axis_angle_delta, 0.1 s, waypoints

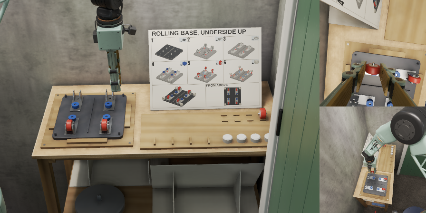R 667 -389 131, 0 -2 -100, -100 0 0, 37. Base. Camera -916 -569 1145, 81 1 -58, 0 -100 -2

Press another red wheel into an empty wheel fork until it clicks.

position: 2.5 7.6 0.0; rotation: 0.98 0.05 -0.21 1.2; gripper: 2.9
base: 0.0 0.0 0.0
